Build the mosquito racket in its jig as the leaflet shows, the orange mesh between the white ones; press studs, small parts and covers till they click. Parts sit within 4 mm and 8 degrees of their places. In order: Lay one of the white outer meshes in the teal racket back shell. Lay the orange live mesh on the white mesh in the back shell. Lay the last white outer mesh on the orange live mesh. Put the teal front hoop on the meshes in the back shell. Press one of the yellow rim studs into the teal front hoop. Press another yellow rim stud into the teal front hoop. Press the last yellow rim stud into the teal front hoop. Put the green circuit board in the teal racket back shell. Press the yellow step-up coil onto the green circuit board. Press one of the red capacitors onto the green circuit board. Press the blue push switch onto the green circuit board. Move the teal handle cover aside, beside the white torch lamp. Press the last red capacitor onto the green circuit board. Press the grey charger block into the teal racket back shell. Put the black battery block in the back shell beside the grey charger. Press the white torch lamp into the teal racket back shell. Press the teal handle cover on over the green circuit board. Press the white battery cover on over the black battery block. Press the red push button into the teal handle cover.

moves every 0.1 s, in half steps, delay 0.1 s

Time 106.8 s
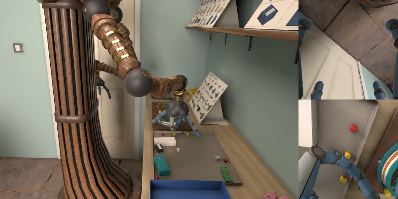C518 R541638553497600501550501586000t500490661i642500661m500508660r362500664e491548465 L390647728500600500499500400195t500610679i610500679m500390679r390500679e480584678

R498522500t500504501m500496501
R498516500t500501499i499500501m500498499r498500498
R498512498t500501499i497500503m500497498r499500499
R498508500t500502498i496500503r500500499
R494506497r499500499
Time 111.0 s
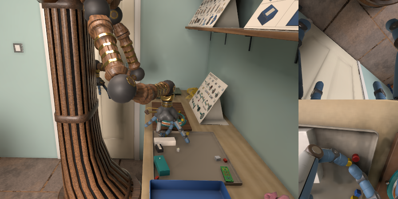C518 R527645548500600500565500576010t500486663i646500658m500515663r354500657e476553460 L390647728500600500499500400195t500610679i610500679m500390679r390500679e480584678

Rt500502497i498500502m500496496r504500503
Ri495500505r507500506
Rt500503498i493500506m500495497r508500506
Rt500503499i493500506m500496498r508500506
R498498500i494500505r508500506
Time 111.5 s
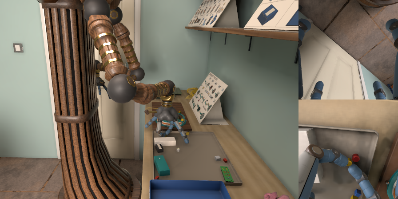C518 R527645548500600500565500576008t500486662i641500662m500514662r360500662e476553460 L390647728500600500499500400195t500610679i610500679m500390679r390500679e480584678

R498496500r508500505
R498492500m500495497r508500505
R498486500
R498482502r504500503
R498474502
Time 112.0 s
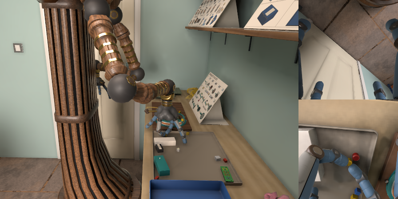C518 R527643548500600500565500576008t500487663i635500667m500514663r371500670e476552459 L390647728500600500499500400195t500610679i610500679m500390679r390500679e480584678

R500472500
R500482500
R498494500
R498498500
hold
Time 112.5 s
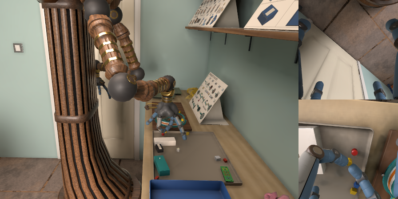C518 R527638548500600500565500576008t500487663i635500667m500514663r374500672e476551459 L390647728500600500499500400195t500610679i610500679m500390679r390500679e480584678

R498494500
R498474502
R497454506
R495444526
R492446551
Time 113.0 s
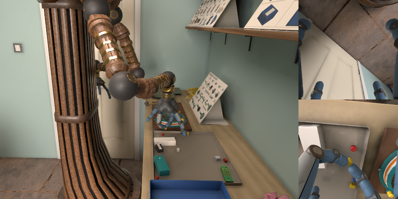C518 R526632549500600500565500576008t500487663i635500667m500514663r374500672e477549458 L390647728500600500499500400195t500610679i610500679m500390679r390500679e480584678

R489464575
R486484587
R485496593
R488502591
R487512581
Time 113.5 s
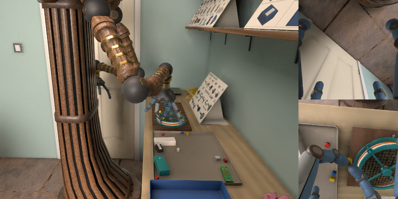C518 R524625571500600500565500576008t500487663i635500667m501514663r374500672e488556471 L390647728500600500499500400195t500610679i610500679m500390679r390500679e480584678

R489520565
R492526537
R494526513
R498516502
hold
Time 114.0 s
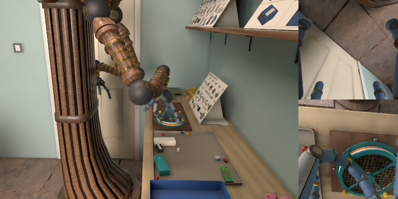C518 R522631583500600499565501576008t500487663i635500667m501514663r374500672e492563483 L390647729500600500499500400195t500610679i610500679m500390679r390500679e480584678

hold
R498498498
Rm498496498
hold
hold
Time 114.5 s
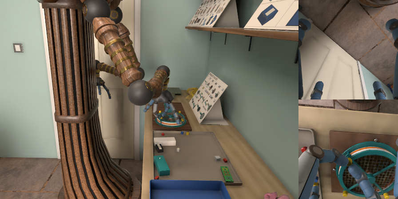C518 R522631583500600500565500576008t500487663i635500667m500514663r374500672e492563483 L390647728500600500499500400195t500610679i610500679m500390679r390500679e480584678

R498498498
Rm501495497
hold
hold
R498504500
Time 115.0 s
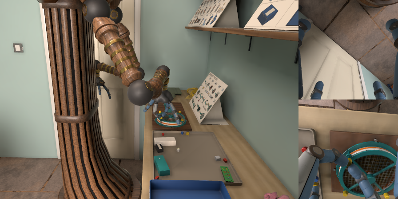C518 R522631583500600500565500576008t500487663i635500667m500514663r374500672e492563483 L390647728500600500499500400195t500610679i610500679m500390679r390500679e480584678

R498508500
R498508500
R498508500
R498510500
R498512500
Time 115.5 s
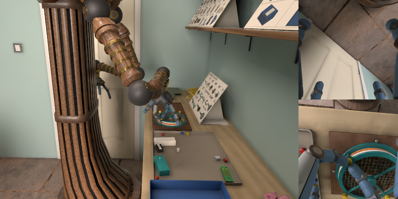C518 R522634583500600500565500576008t500487663i635500667m500514663r374500672e491563483 L390647728500600500499500400195t500610679i610500679m500390679r390500679e480584678

R498510500
R498508500
R498506500
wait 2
Rt500502499m500498499
Rt500501500m500499500
Rt500499500m500501500
Rt500498500m500502500
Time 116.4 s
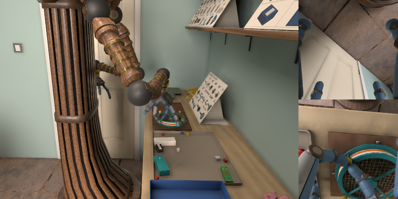C518 R522635583500600500565500576008t500486663i635500667m500514663r374500672e491564483 L390647728500600500499500400195t500610679i610500679m500390679r390500679e480584678

Rt500497500m500503500
Rt500496501m500504501
Rt500496501m500505501
Ri501500499m500503500r498500499
R498490498t500499500i506500495m500501500r489500493
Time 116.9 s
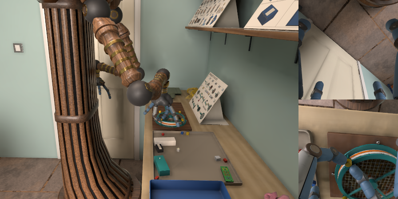C518 R522636583500600500565500576017t500482663i635500667m500519663r374500672e491564484 L390647728500600500499500400195t500610679i610500679m500390679r390500679e480584678

R500474496r486500490
R511464477500498500500i505500496r486500490
R524466446500494500500i505500496r490500492
R539476422500492500500t500505500i509500492m500495500r493500494
R547490409500490502500i508500493
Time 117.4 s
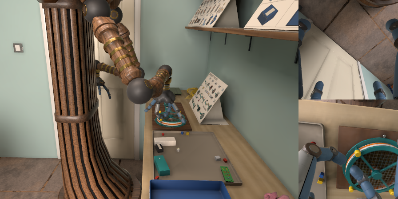C518 R526629575500600500563500578018t500481663i639500664m500519663r357500660e491560479 L390647729500600500499500400195t500610679i610500679m500390679r390500679e480584678

R549498405500490502500t500505500m500495500
R549498403500490500500t500502499m500498499
R547498405500490500500t500504497i501500499m500495496r503500503
R547498405500490500500t500501499i503500497m500498499r500501500e486450448
R549498405500488500500t500503499i501500499m500496498r503500502
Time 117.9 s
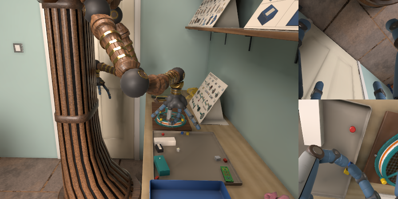C518 R540628549499600500555500584004t500488661i643500661m500512661r355500658e487547462 L390647728500600500499500400195t500610679i610500679m500390679r390500679e480584678

R549498405500488500500t500504498i498500502m500494496r505500504
R549498405500490498500t500505497i493500505m500492495r508500506
R549498405500490498500t500498502i505500496m500502503r492500493
R549498405500490500500i505500496
R549498405500490500500i507500495
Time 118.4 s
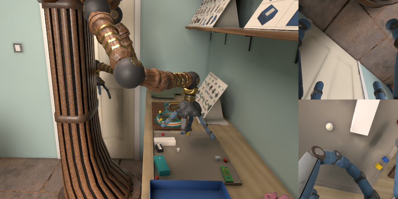C518 R554628523500600500545500589000t500490661i638500665m500509661r362500664e483536451 L390647728500600500499500400195t500610679i610500679m500390679r390500679e480584678

R549498407498490498500i505500496r496500496e500464480
R547498407498488498500i504500497m500501500
R549498405500488500500
R549498407500490500500
R549496407498490498500
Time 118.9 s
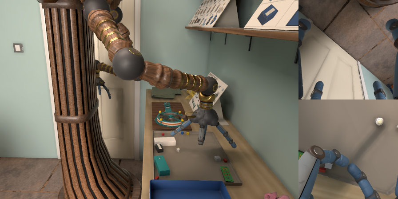C518 R568629496499600501535500594004t500488663i645500658m500512663r355500658e483527446 L390647728500600500499500400195t500610679i610500679m500390679r390500679e480584678

R547496407498490498500e513476495
R549498407500490498500
R549498407498490498500
R544510414498490498500
R539526424498490498500
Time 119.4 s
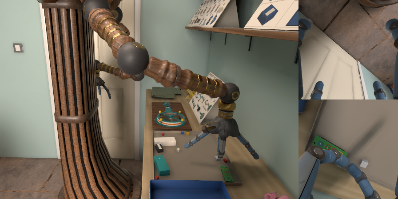C518 R582629470500600500525500597004t500488663i645500659m500512663r354500658e487522445 L390647728500600500499500400195t500610679i610500679m500390679r390500679e479584678

R526540449498492500500
R511540477498496498500e520516518
R500530498
R496512504
hold
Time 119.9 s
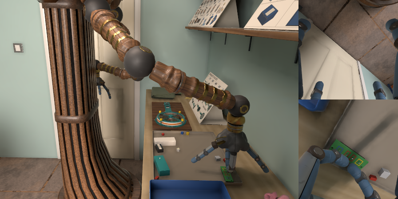C518 R587638461500600501520499598004t500488663i645500659m500512663r354500658e492525450 L390647728500600500499500400195t500610679i610500679m500390679r390500679e479584678

hold
hold
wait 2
R499498506
hold
hold
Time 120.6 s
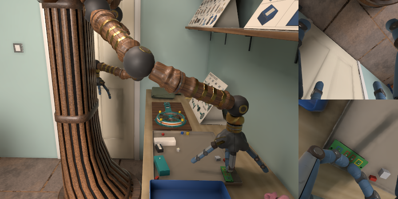C518 R587638461500600500520500598004t500488663i645500659m500512663r354500658e491526450 L390647728500600500499500400195t500610679i610500679m500390679r390500679e479584678

hold
R498510502t500505500m500495500
R498522502
R498522502t500505500m500495500
R498514502t500501499i500500499m500498499r501500501
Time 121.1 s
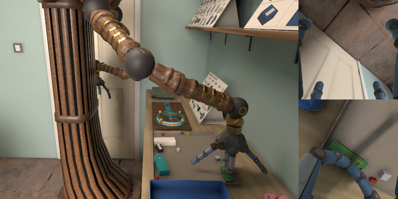C518 R587641462500600500521500598000t500491663i645500659m500509663r354500658e492527451 L390647728500600500499500400195t500610679i610500679m500390679r390500679e479584678

R498510504t500501498i499500500m500498498r503500502
R498506502t500502498i499500501r504500503
R494502501t500502499r503500503
R490502501r502500502
R480502502
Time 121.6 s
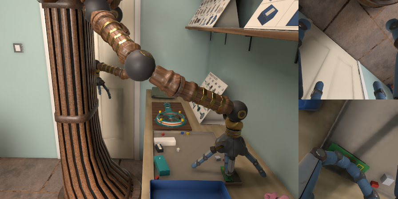C518 R586644462500600500520500598000t500492663i641500662m500508663r358500660e492529452 L390647728500600500499500400195t500610679i610500679m500390679r390500679e479584678

R472502503
R468502500
R468502500e481494486
R468502500e481496488
R468502500
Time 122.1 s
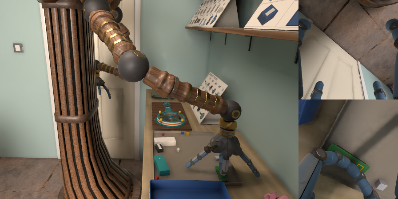C518 R580644462501600500520500598000t500493662i643500660m499508662r359500662e486529448 L390647728500600500499500400195t500610679i610500679m500390679r390500679e479584678

R466502502
R466502502i499500500
R468502502
R468502502
R468502500i499500501
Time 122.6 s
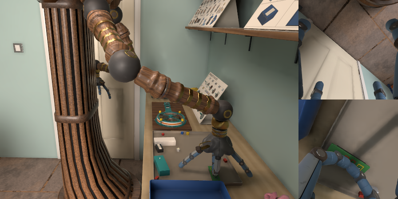C518 R572644462501600500520500598000t500493662i642500661m499508662r359500662e479529445 L390647728500600500499500400195t500610679i610500679m500390679r390500679e480584678

R470502501
R480498502
R490490501
R496474502
R498462502e503476488
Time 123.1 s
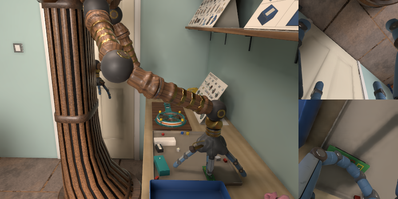C518 R567643462500600500521500598000t500492663i641500662m500509663r359500662e474528443 L390647728500600500499500400195t500610679i610500679m500390679r390500679e480584678

R498472502
hold
hold
R498498500
hold
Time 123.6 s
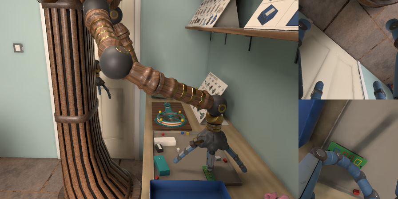C518 R567638462500600500520500598000t500492663i641500662m500509663r359500662e473525441 L390647728500600500499500400195t500610679i610500679m500390679r390500679e480584678

hold
hold
R498496500
hold
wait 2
R498482502t500499499m500499499
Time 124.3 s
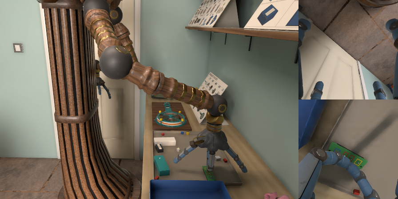C518 R567638461500600500520500598000t500492663i641500662m500509663r359500662e473525441 L390647728500600500499500400195t500610679i610500679m500390679r390500679e480584678

R498466502500502500500t500492500i502500498m500507500r498500498
R500460502500516500500t500484500i504500496m500515500r496500496
R500466504500532500500t500483500i505500496m500518500r495500496
R498476502500544500500t500488500
R500486502500552500500
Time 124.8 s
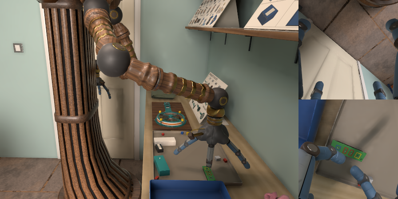C518 R567630461500600500537500593027t500476663i645500658m500523662r355500658e472523439 L390647728500600500499500400195t500610679i610500679m500390679r390500679e480584678

R500490502500556500500e500510504
R498490502500558500500
R498494502500558500500
R500502502500556500500
R500506502500556500500e501520510
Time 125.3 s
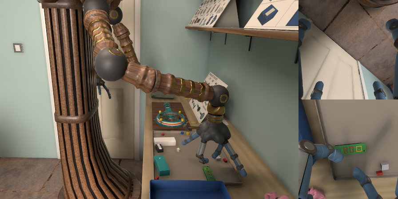C518 R567629461500600500580500560035t500473663i646500658m500527663r354500657e469527440 L390647728500600500499500400195t500610679i610500679m500390679r390500679e480584678

R500506502500556500500
R500508504500556500500
R498510504500554500500
R498520502498544500500
R498532502498532500500
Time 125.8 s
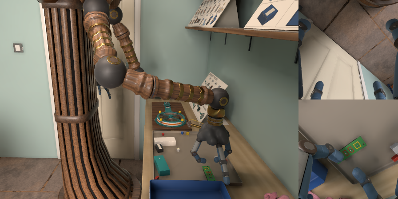C518 R567632461500600500599500511035t500473663i646500658m500527663r354500657e468534443 L390647728500600500499500400195t500610679i610500679m500390679r390500679e480584678

R498538502500518500500e507520513
R500534502e507512509
R498520502
hold
hold
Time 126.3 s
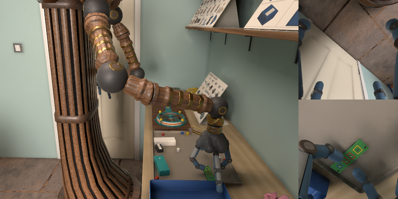C518 R567640462500600500600500500035t500473663i646500658m500527663r354500657e469539446 L390647728500600500499500400195t500610679i610500679m500390679r390500679e480584678

hold
R500510502498508500500
R500524502498516500500
R500524502500512500500
R500516500
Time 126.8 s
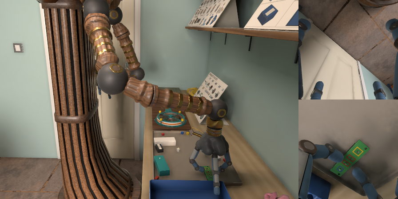C518 R567644461500600500600500493035t500473663i646500658m500527663r354500657e469540448 L390647728500600500499500400195t500610679i610500679m500390679r390500679e480584678

R498508500
hold
hold
Rt500503500m500498500
Rt500505500m500495500
Rt500505500
